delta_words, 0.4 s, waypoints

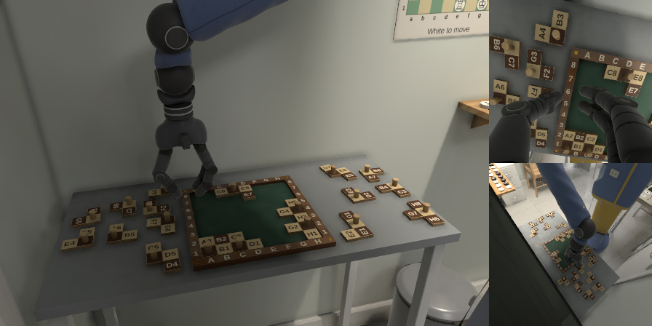R -144 443 755, 0 100 2, 94 -1 35, 28, tips 0 -26 177, 15 24 178, -15 25 178. Camera 514, -1 45 89, 100 2 0

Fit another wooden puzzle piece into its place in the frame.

R left 72 down 6 away 86 tipaway 2 ccw 30 close 1t500500500i500500500m500500500
